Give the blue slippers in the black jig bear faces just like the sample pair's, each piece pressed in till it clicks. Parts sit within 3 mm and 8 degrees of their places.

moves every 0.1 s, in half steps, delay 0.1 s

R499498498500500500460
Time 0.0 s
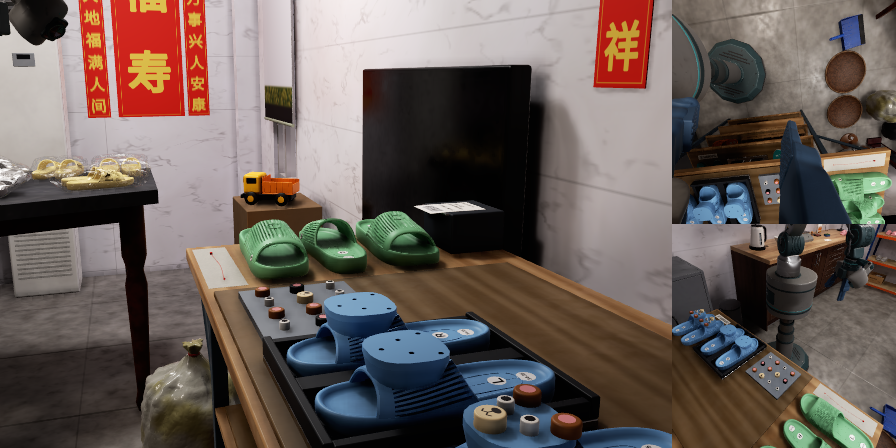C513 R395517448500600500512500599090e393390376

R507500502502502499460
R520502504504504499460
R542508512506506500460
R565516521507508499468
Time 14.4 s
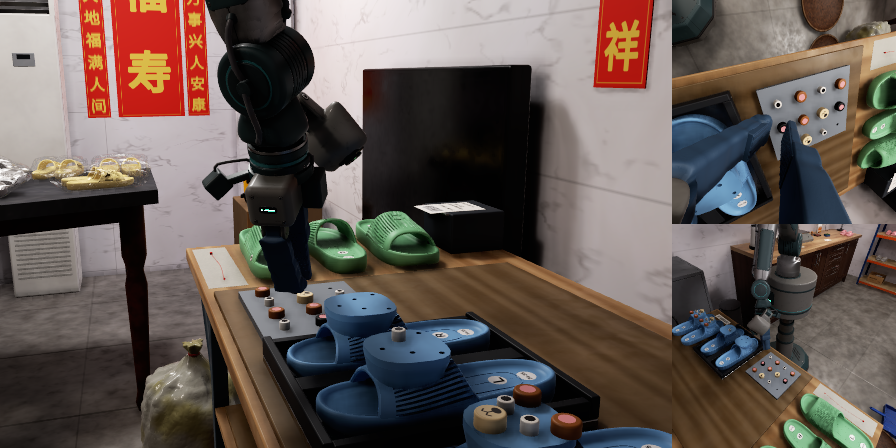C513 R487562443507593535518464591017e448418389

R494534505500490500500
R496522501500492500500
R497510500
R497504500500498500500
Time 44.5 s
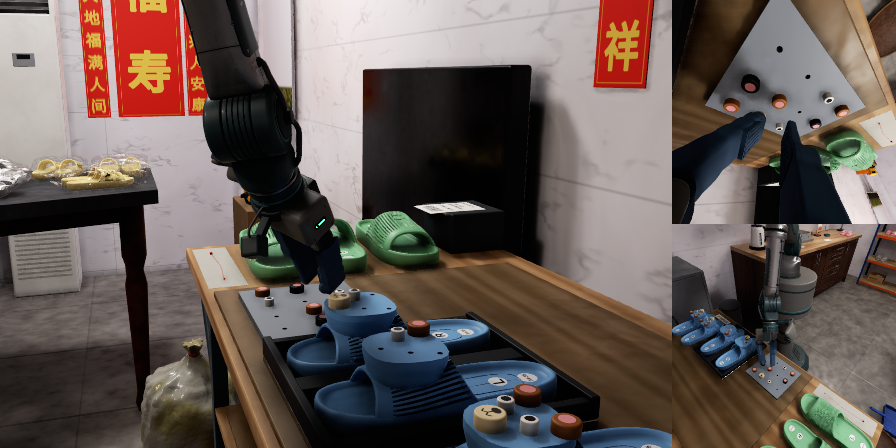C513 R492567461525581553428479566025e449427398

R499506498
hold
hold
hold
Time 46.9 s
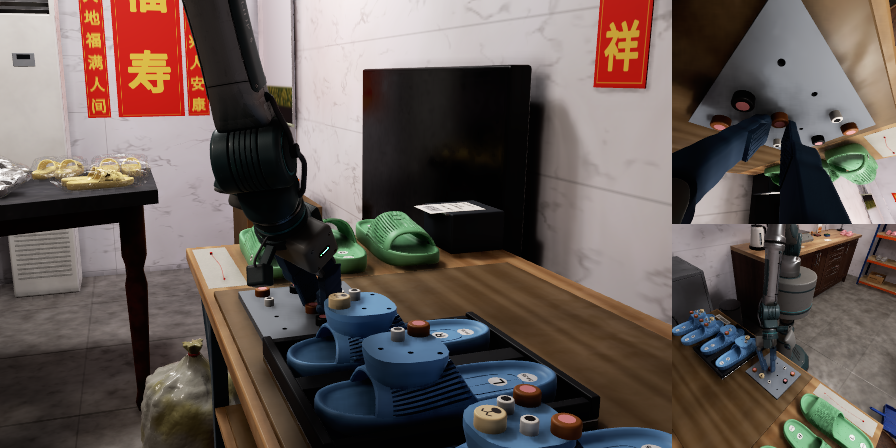C513 R493575463523581554426479564018e452434401

R499484498
R499468496
R503444485
R509426474
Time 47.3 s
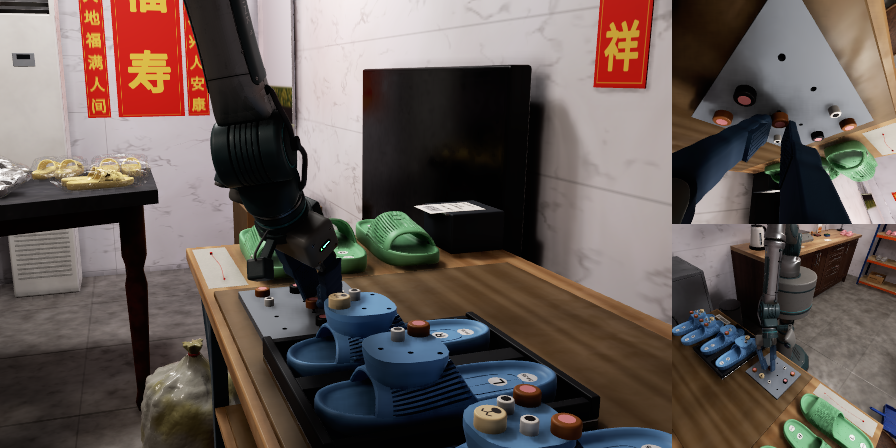C513 R493572462523581554426479564017e451432400

R519426455
R529438441
R535452430501500502500
R539462425
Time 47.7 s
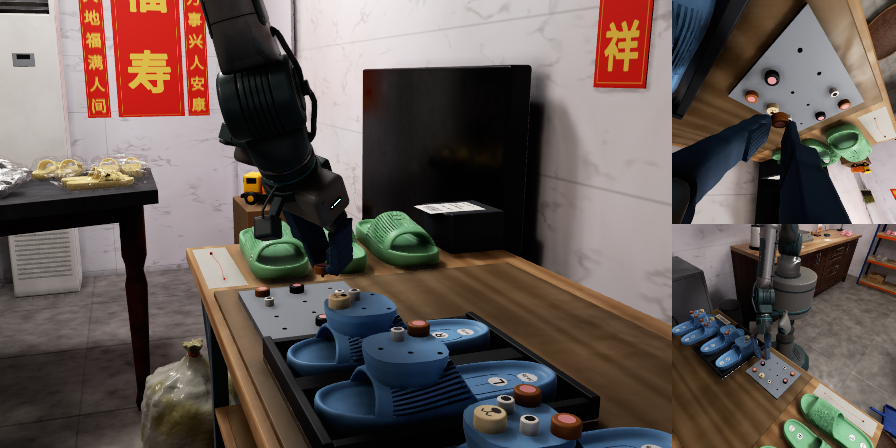C513 R497558454523581554426479564017e450420390

R539472422
R536480422
R532490433500500500500
R525498447
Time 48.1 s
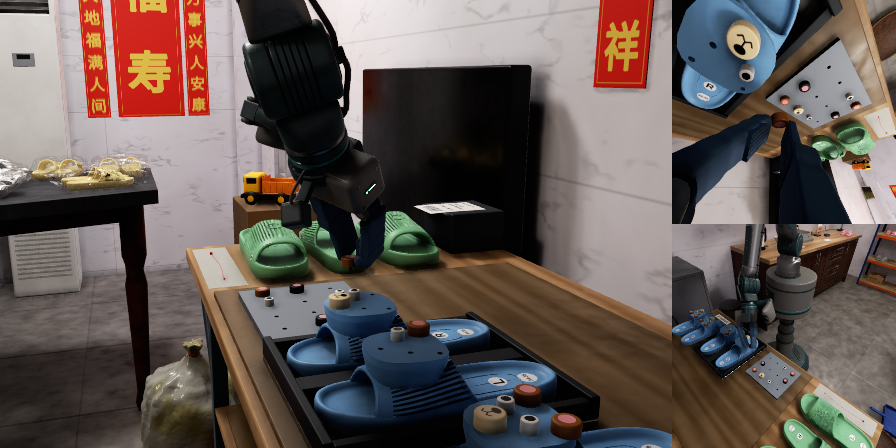C513 R505552439523581555426478563017e454415378

R515504466
R507506481500500500500
R501506492
R499504496
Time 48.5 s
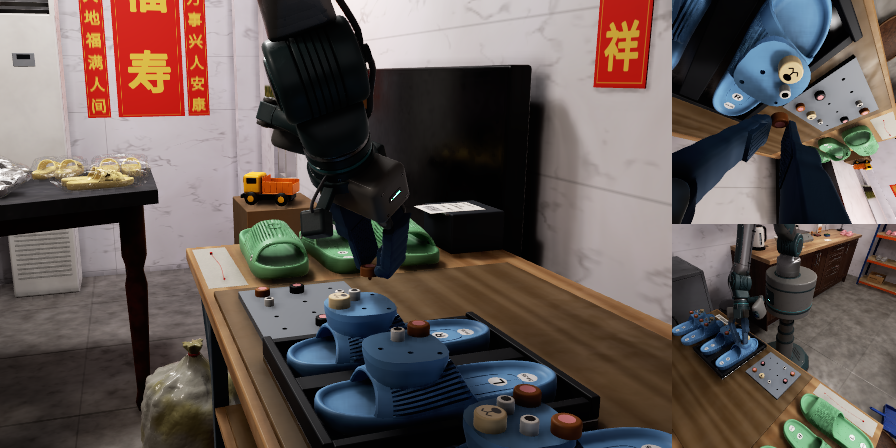C513 R509553431523581555426478563017e457415374

hold
hold
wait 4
R499504498
R500508497
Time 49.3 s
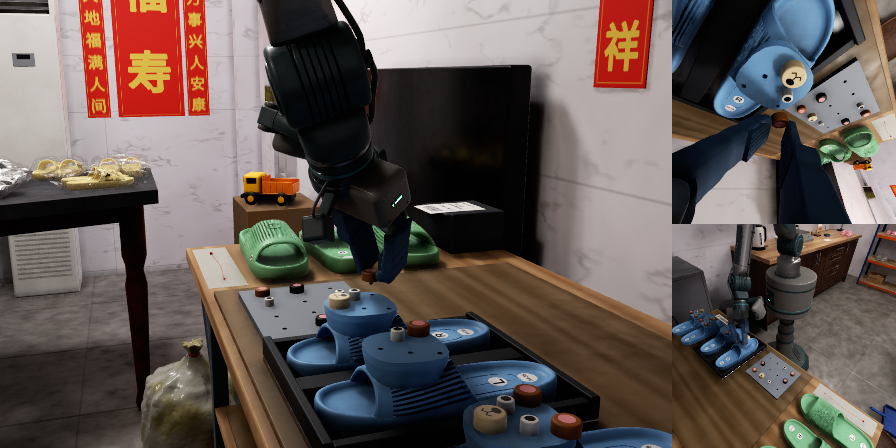C513 R510554430523581555426478563017e458416374

R500512497
R500510497
R499510498
R499508498
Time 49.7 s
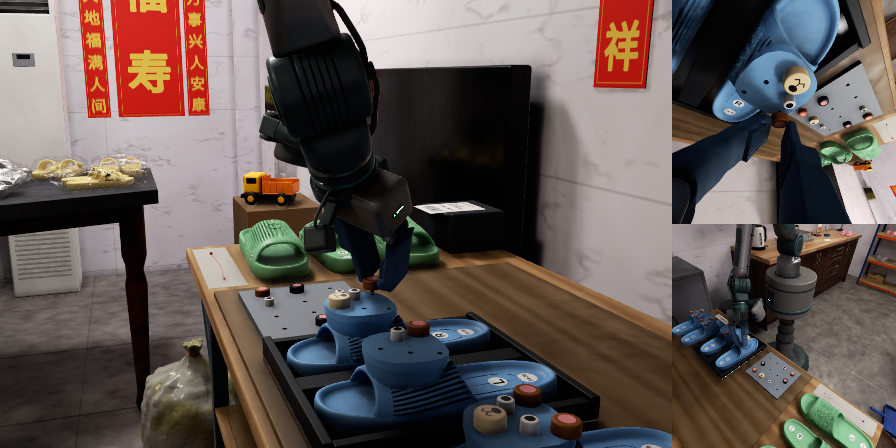C513 R510556430522581555426478563017e459418374

hold
hold
hold
R497512500
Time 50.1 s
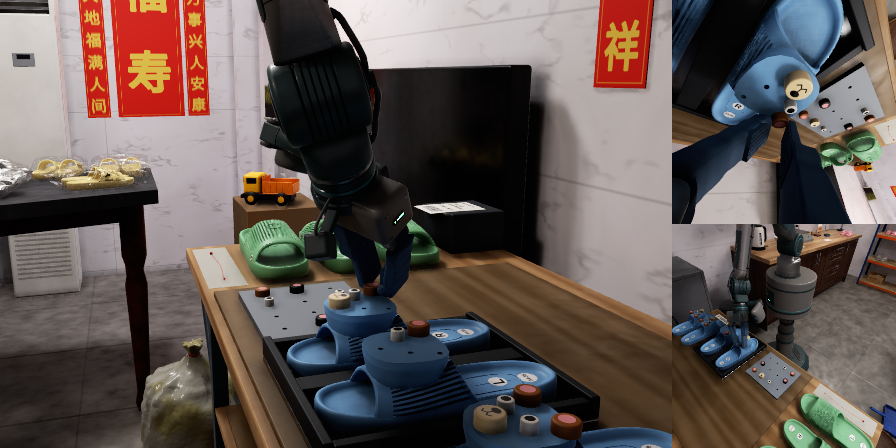C513 R510558430522581555426478563017e460419375

R497526500
R497528500
hold
hold
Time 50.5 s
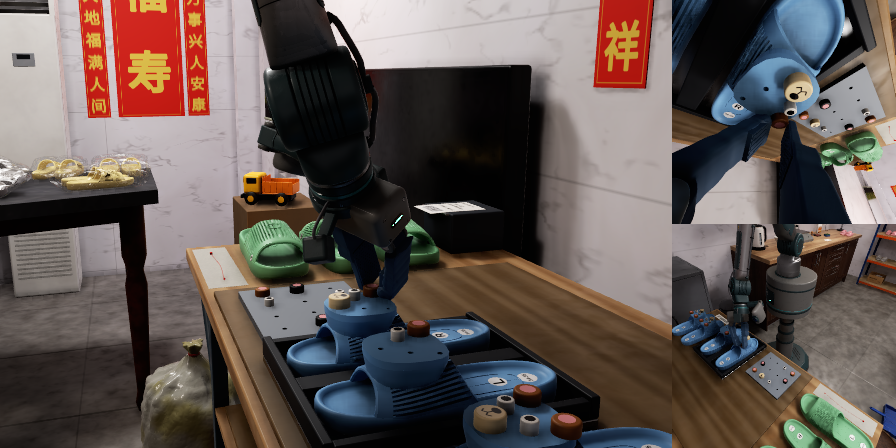C513 R510558430523580555426478563018e461420375

R498524501500500503500
hold
hold
R497508500
